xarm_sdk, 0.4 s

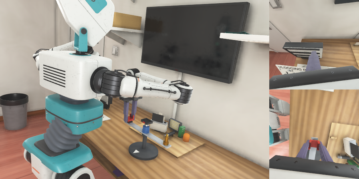R 317 -136 137, 0 -1 -100, 97 -22 1, 41. L 507 318 330, 67 2 -74, 0 -100 -3, 0. Base. Camera -539 -774 600, 78 57 -26, 60 -79 9
right.set_servo_cartesian([316.9, -136.3, 136.9, 179.6, 0.7, 77.1])
right.set_gripper_position(275)
left.set_servo_cartesian([506.7, 318.1, 330.0, -178.0, -41.9, -1.4])
left.set_gripper_position(0)
base.move(0.0, 0.0, 0.0)

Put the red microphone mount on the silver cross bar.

right.set_servo_cartesian([320.9, -137.1, 136.9, 179.6, 0.6, 77.1])
right.set_gripper_position(209)
